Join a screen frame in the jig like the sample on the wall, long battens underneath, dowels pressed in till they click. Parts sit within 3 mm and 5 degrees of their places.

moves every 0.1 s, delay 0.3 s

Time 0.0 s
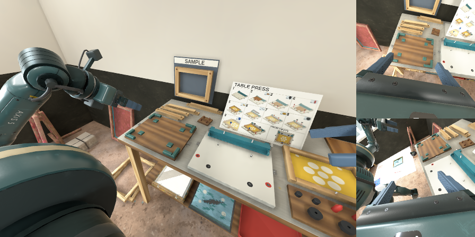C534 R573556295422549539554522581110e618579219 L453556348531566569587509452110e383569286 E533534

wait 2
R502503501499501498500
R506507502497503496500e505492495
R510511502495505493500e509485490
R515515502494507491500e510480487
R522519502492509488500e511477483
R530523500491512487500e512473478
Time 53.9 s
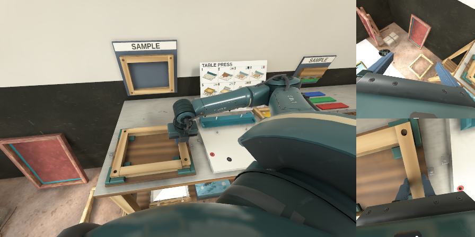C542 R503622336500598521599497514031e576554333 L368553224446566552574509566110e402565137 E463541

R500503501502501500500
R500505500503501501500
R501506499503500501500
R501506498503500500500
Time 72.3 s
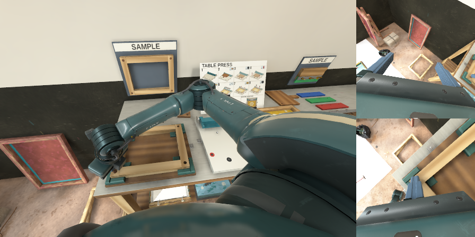C542 R437619303467593513536500593000e518560337 L368554224446566552574509566110e403565136 E463541

R503517501
R503517501
R503515501
hold
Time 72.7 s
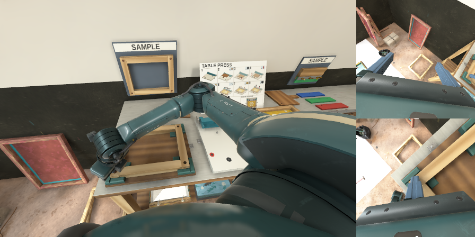C542 R437621303465593514536500593000e518562337 L368554224445565552574509566110e402565137 E463541

R502513501499500497500
R502509501
R501507501
hold
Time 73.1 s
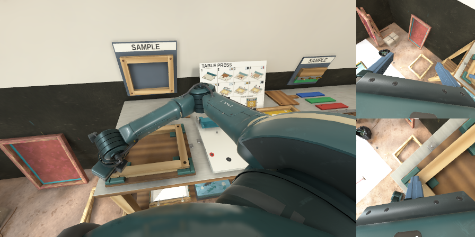C542 R437622303465593514536500593000e518562338 L368554224445565552574509566110e402565137 E463541

hold
hold
hold
R501494500500500499528
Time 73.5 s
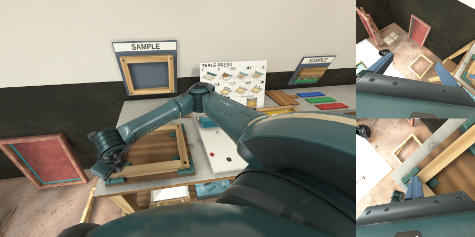C542 R437622303466593513536500593000e518562337 L368553224445566552574509566110e402565137 E463541

R502482501
R504472507500502500500
R510473514500504500500
R519483527500508500500e524485508
R527495537500512500500
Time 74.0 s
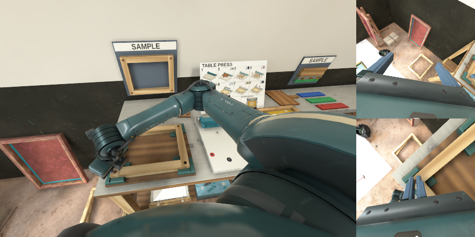C542 R438617303467594513536500593011e518560337 L368553224446566552575509566110e403565136 E463541

R532501544500514500500
R534503545500514500500
R534503545500514500500
R533503545500514500500
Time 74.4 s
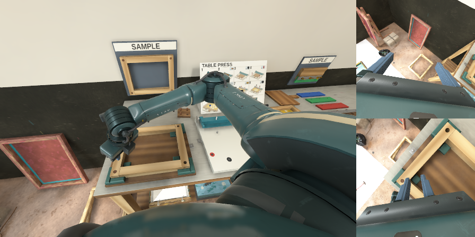C542 R447611316469594517549500587028e528555341 L368553224446566552575509566110e403565136 E463541

R533502545500514500500
R533502545500514500500e535496496
R534503545500514500500e532494495
R534503545500514500500
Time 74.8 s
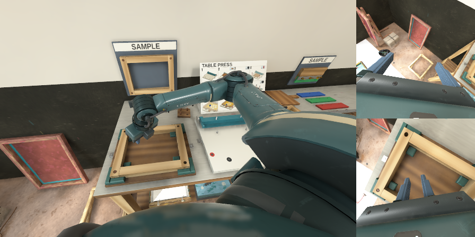C542 R461612335473594523565500576028e546555342 L368553224446566552575509566110e403565137 E463541

R534502545500515500500
R534502545500515500500
R533503545500514500500
R533503545500514500500
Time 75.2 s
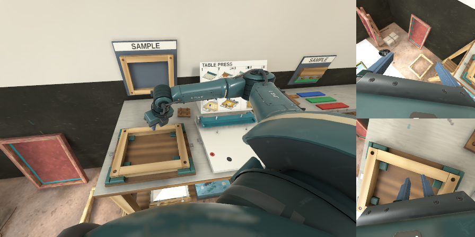C542 R475613354479594528580500561028e560552340 L368553224446566552575509566110e402565137 E463541

R534503544500514500500
R534502543500514500500e510496496
R530502539500513500500
R526501534501511500500
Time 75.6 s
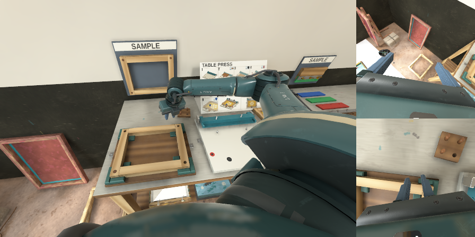C542 R487614371484594531589500545028e569552337 L368553224446566552575509566110e402565137 E463541

R518502524500507500500
R511500516500505500500
R505500507
hold
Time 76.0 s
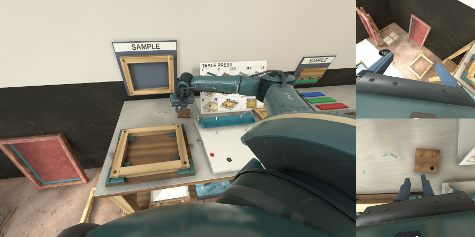C542 R501616389491594534597500526028e572552335 L368554224446566552575509566110e403565136 E463541

hold
hold
hold
R498510506
R497519512501500499500
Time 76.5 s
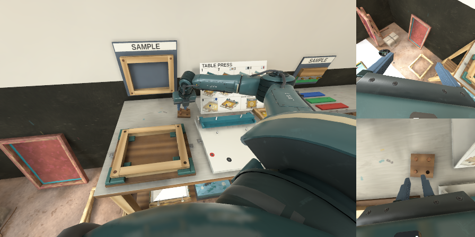C542 R503616392492594534597500523028e572552335 L368554224446566552574509566110e403565136 E463541

R497525512
R497523508
R499519504
R500514501
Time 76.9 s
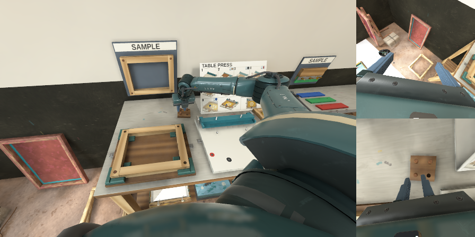C542 R503621395492594534597499523028e570554336 L368554224446566552575509566110e403565136 E463541

R500508500
R500503500
hold
hold
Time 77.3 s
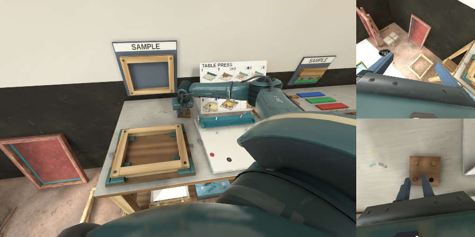C542 R502628396493594534597499523028e567557337 L368554224446566552575509566110e403565136 E463541

R500500500500500500472
hold
hold
hold
hold
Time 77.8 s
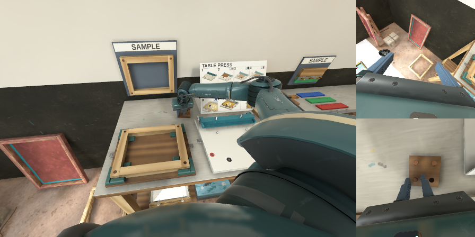C542 R502629396492594534597499523027e566557337 L368554224446566552575509566110e403565136 E463541

hold
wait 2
R500488500
R500475499
R500465494
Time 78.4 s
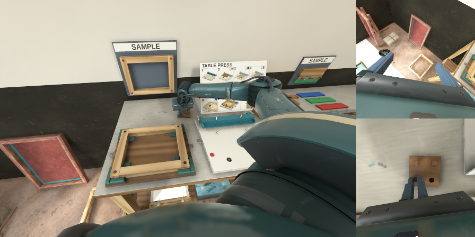C542 R502629396492594534597499523010e566557337 L368554224446566552574509566110e403565136 E463541

R499464486500498500500
R498475472500496500500
R498489458500495500500e520491492
R497499449499494500500
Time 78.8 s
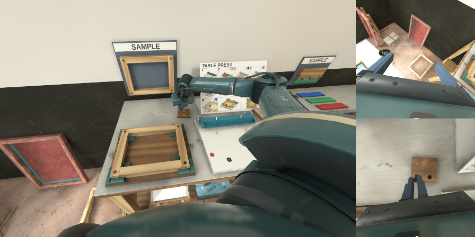C542 R502620395492593535597499523010e569554337 L368554224446566552574509566110e403565136 E463541

R496502448499493500500
R496503452499493500500
R497503459499495500500
R498503470499496500500
